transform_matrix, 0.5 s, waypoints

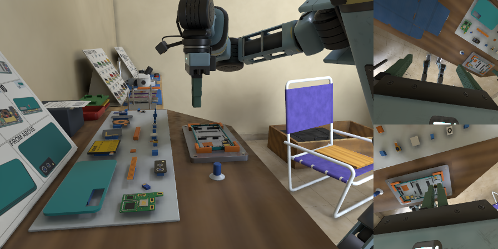R 419 -342 84, 0 0 -100, -26 -97 0, 9. L 500 73 284, 0 0 -100, 0 -100 0, 110. Base. Camera 669 261 226, -33 -90 -30, -94 35 -1
right matrix: 0.965 -0.262 -0.002 0.419 -0.262 -0.965 -0.004 -0.342 -0.001 0.004 -1.000 0.084; gripper: 0.009
left matrix: 1.000 0.000 0.000 0.500 0.000 -1.000 0.000 0.073 0.000 0.000 -1.000 0.284; gripper: 0.110
base: 0.000 0.000 0.000

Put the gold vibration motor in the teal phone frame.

right matrix: 0.967 -0.254 -0.003 0.419 -0.254 -0.967 -0.003 -0.340 -0.002 0.004 -1.000 0.073; gripper: 0.008
left matrix: 1.000 0.000 0.001 0.500 0.000 -1.000 0.000 0.073 0.001 0.000 -1.000 0.284
